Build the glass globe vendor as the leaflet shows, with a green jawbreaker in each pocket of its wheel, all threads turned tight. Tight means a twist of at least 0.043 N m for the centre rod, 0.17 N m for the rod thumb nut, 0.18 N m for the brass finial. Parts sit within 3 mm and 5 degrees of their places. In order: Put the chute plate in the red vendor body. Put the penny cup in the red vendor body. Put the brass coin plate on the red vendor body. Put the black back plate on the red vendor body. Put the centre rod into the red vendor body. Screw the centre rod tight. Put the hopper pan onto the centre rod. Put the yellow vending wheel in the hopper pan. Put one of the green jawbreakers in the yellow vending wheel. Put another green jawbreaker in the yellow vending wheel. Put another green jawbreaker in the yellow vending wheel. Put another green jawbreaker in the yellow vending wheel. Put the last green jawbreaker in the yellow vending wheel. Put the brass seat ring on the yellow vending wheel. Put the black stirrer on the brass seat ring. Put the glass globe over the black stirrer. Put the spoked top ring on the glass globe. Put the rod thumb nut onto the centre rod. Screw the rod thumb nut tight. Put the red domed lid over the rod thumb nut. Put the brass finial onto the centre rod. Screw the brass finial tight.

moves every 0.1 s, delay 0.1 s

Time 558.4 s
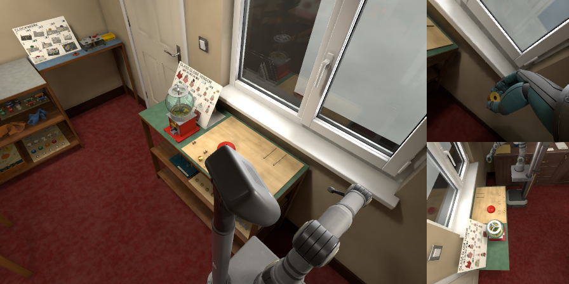C547 R635722370500600500573500568017t513523604i520552605m505554605e562650302

R501471500e500471500
R501474500e501471501
R501480500e502474501
R500488500e502482501
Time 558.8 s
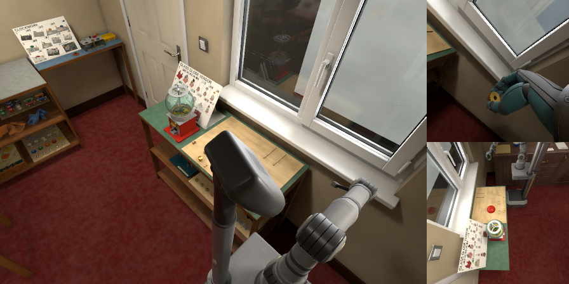C547 R635714370500600500573500568017t513523604i520552605m505554605e562641303

hold
hold
hold
hold
R501492500
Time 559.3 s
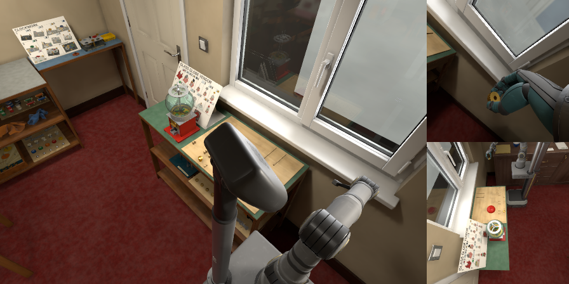C547 R635713370500600500573500568017t513523604i520552605m505554605e562638303

R501484500
R501469500
R501456500
R500446500
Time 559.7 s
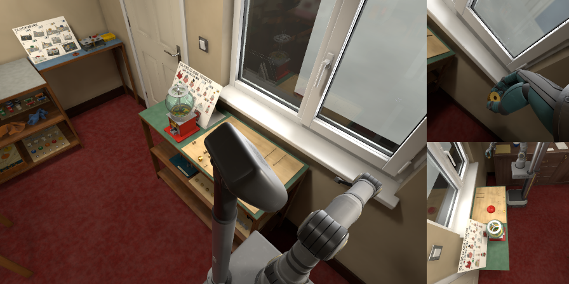C547 R636705370500600500573500568017t513523604i520552605m505554605e560638302

R500441500
R500440499
R500442499
R501452499
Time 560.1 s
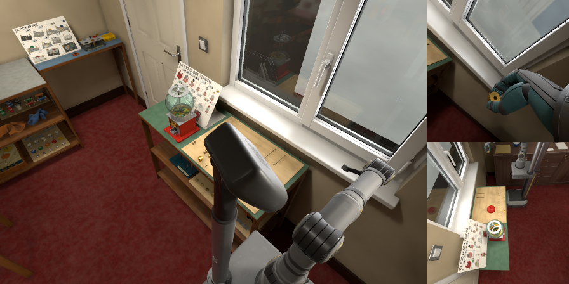C547 R635687370500600500573500568017t513523604i520552605m505554605e558638301

R501465500
R501479500
hold
hold
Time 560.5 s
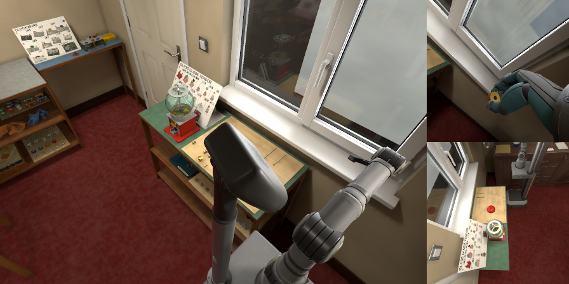C547 R635678370500600500573500568017t513523604i520552605m505554605e558638301

hold
hold
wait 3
B500504500
B499509500
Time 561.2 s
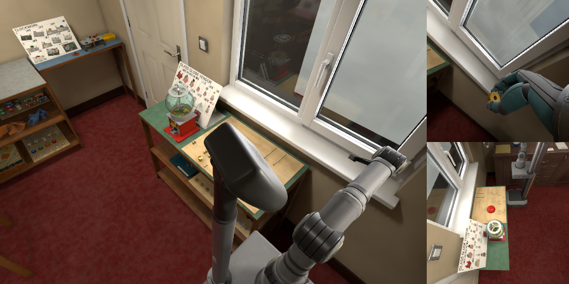C547 R635678370500600500573500568017t513523604i520552605m505554605e558638301

B499515500
B499520500
B499524500
B498529500
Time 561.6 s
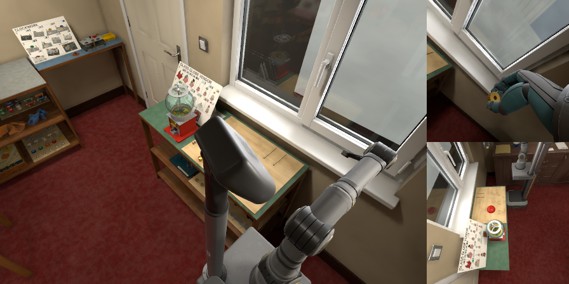C547 R629678376500600500573500568017t513523604i520552605m505554605e552638307

B498534500
B498538500
B498542501
B497547501
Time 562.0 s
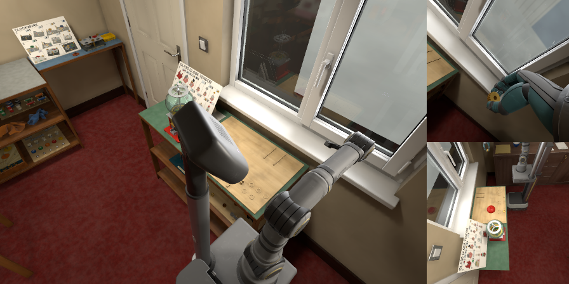C547 R618678387500600500573500568017t513523604i520552605m505554605e540638318

B497551500
B497554500
B497557500
B496560500
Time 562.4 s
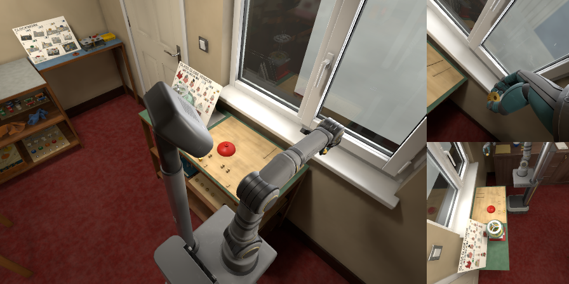C547 R601678404500600500573500568017t513523604i520552605m505554605e523638334

B496563500
B496566501
B496569501
B496571500
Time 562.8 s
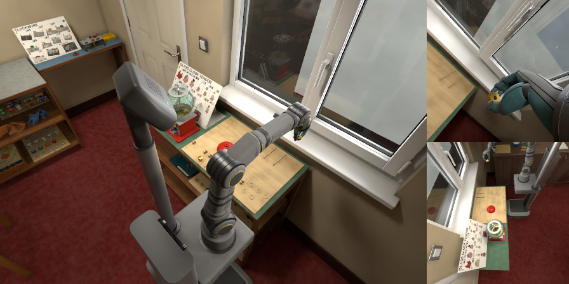C547 R580678423500600500573500569017t513523604i520552605m505554605e503638354

Rt500511497i500495499m500494497 B496572500
B496573500
B496574500
B495575501
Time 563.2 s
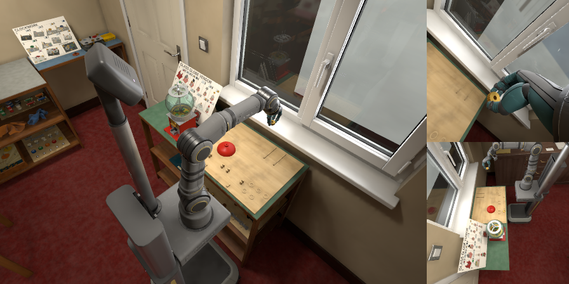C547 R557678445500600500573500569017t512523604i521552606m505554605e480638376

B495575501
B496575500
B496574500
B495574500
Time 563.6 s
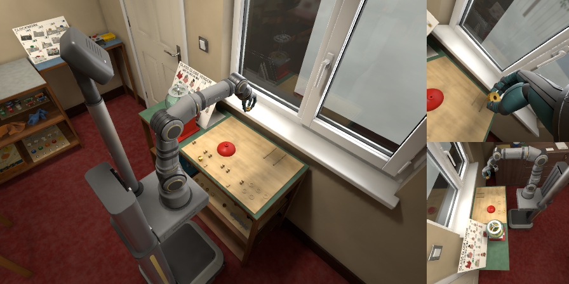C547 R533678468500600500573500569017t512523604i521552606m505554605e456638398

B495573501
B496571501
B496570500
B496568500
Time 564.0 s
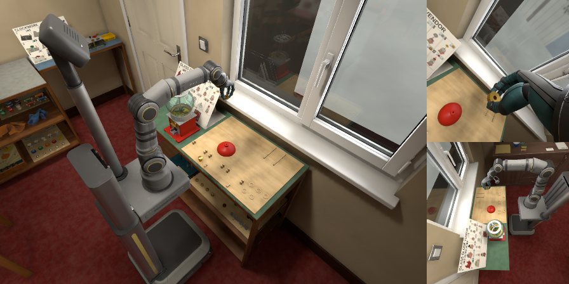C547 R510678490500600500573500569017t512523604i521552606m505554605e433638420

B496565500
B497562500
B497560500
B497557501
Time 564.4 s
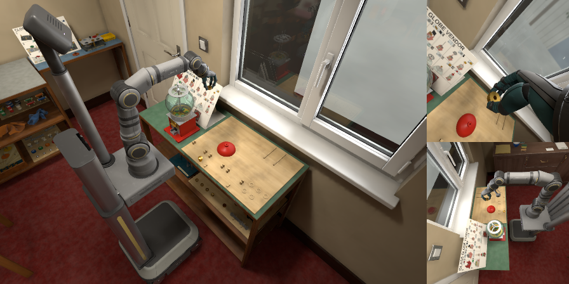C547 R488678511500600500573500569017t512523604i521552606m505554605e413638438

B497553501
B497549500
R502500499t501510497m499495498 B497545500
B497541500
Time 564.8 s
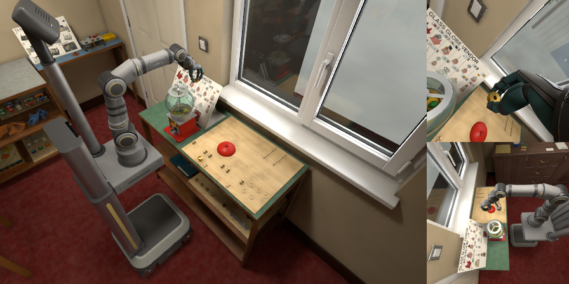C547 R474678524500600500572500569017t512523604i521552606m505554605e397638453

B498537500
B498533500
B498528500
B499523500
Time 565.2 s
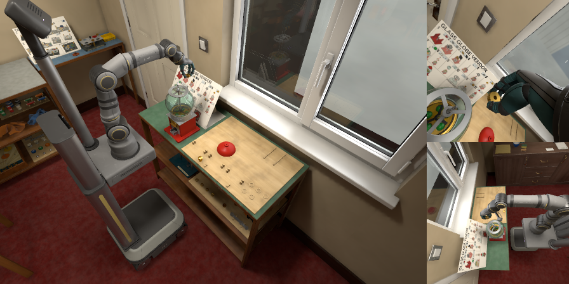C547 R463678534500600500572500569017t512523604i521552606m504554605e387638463

B499518500
B499513500
B500508500
hold
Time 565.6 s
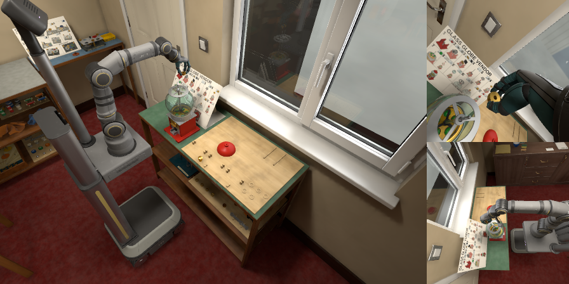C547 R459678538500600500572500569017t512523604i521552606m504554605e382638468

hold
hold
hold
hold
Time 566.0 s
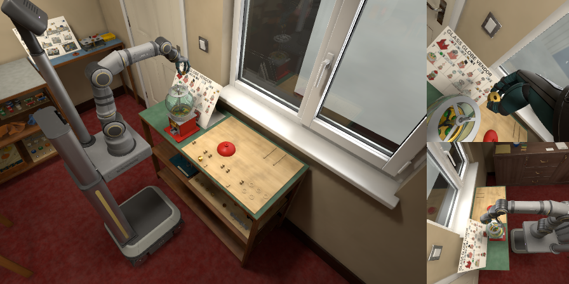C547 R459678538500600500572500569017t512523604i521552606m504554605e382638468

R500500500500496500500
R499500499500492500500
R497500498500483500500
R496501497500476500500
R495501497500469500500
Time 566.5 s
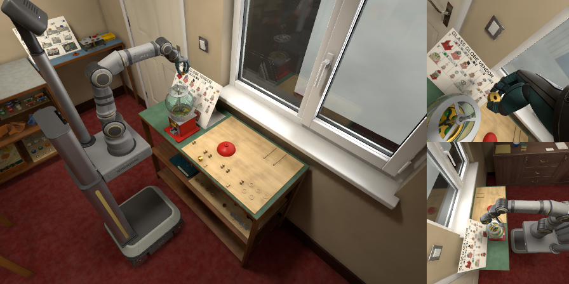C547 R458678538500600500564500576017t512523604i521552606m504554605e383638467

R496501497501466500500
R496500497501464500500
R496500496501464500500t502511497i498494498
R496500496500464499500t502513497i498493498m500494498
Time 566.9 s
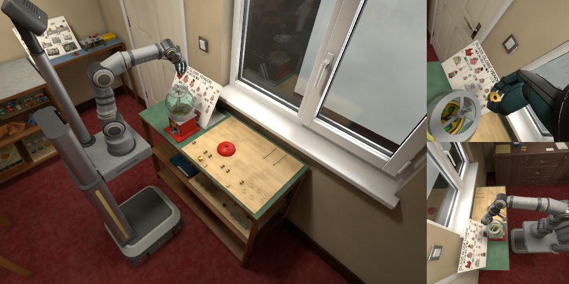C547 R457678537500600500533500594017t512523604i521552606m504554605e386638468

R496501496500464499500t501510498i499495498m501495499
R496501496500463500500t501511497i499494498
R496501495501463500500t501510497i499495498
R495501495501464500500
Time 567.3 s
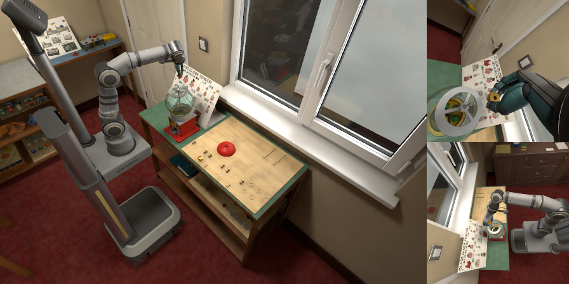C547 R455678535501600500493500600017t513523604i520552605m505554605e393640471

R494502494500464500500t501511497
R493502493500464500500i499494498
R493503493500465500500m499494497
R493507493500471500500
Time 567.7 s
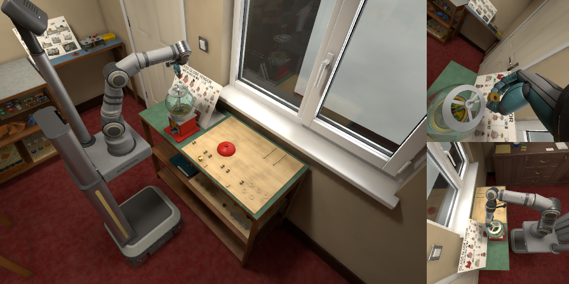C547 R453679533501600501451500587017t513523604i520552605m505554605e400642473

R494510495500477500500t501513496
R496512496
R498510498500493500500t500510498i499495499m500495499
R499507499
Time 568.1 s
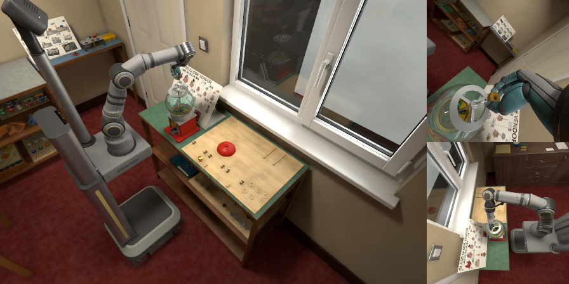C547 R451682532501600502435500576017t513524604i520552605m505554605e403643474

R500504500
Rm500495498
hold
hold
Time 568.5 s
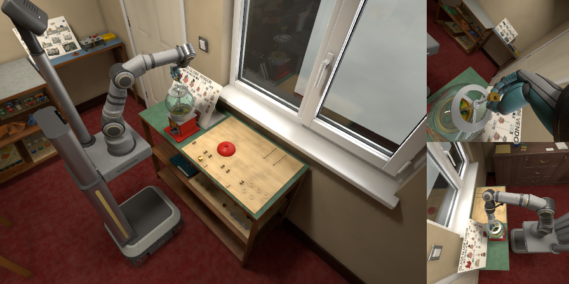C547 R451683532501600502434500575017t513523605i520552606m505554605e403643474

hold
hold
R500501499
R500502499500500501500
R500504499
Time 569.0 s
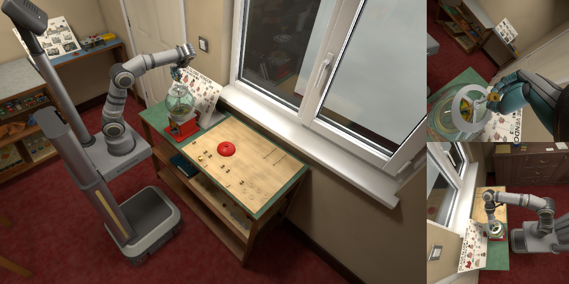C547 R451684532501600501434499575017t513523605i520552606m505554605e403643474

R500506499501500501500
R500508500
R500508500
R501507500
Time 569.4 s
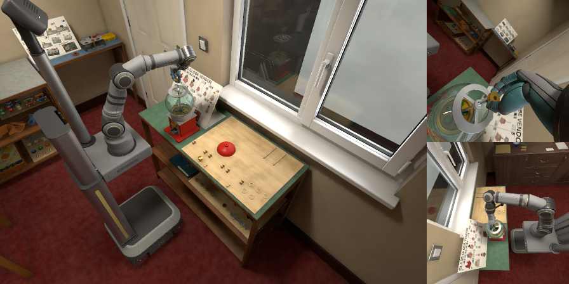C547 R451686532500600502434498575017t513523605i520552606m505554605e403643474

R501505500
hold
hold
hold
